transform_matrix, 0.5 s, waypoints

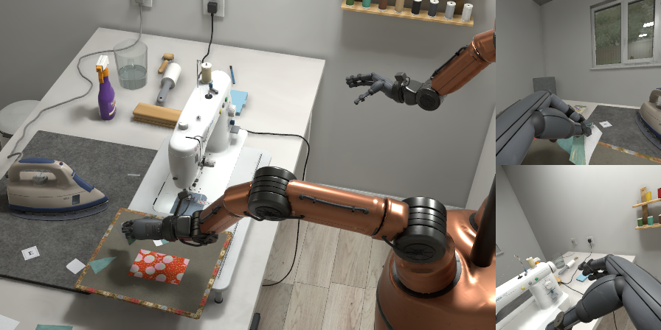R 553 -62 1112, 41 83 -37, 90 -43 5, 81, tips 13 -10 103, 18 89 104, 3 90 105, -11 90 102. L 577 621 911, 80 25 -55, 3 -93 -37, 0, tips 10 -33 106, 14 -43 105, 5 -37 56, -8 -35 49. Camera -719 1110 2244, 64 -42 -64, -53 -85 3
right matrix: 0.116 0.903 0.413 0.553 0.352 -0.426 0.833 -0.062 0.929 0.048 -0.368 1.112; gripper: 0.081; thumb: 0.013 -0.010 0.103; index: 0.018 0.089 0.104; middle: 0.003 0.090 0.105; ring: -0.011 0.090 0.102
left matrix: 0.602 0.035 0.798 0.577 -0.278 -0.927 0.250 0.621 0.749 -0.373 -0.548 0.911; gripper: 0.000; thumb: 0.010 -0.033 0.106; index: 0.014 -0.043 0.105; middle: 0.005 -0.037 0.056; ring: -0.008 -0.035 0.049

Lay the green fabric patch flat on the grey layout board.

right matrix: 0.116 0.903 0.413 0.553 0.352 -0.426 0.833 -0.062 0.929 0.049 -0.368 1.111
left matrix: 0.634 0.136 0.761 0.594 -0.123 -0.954 0.273 0.650 0.764 -0.267 -0.588 0.902; thumb: 0.013 -0.046 0.103; index: 0.016 -0.034 0.102; middle: 0.005 -0.037 0.057
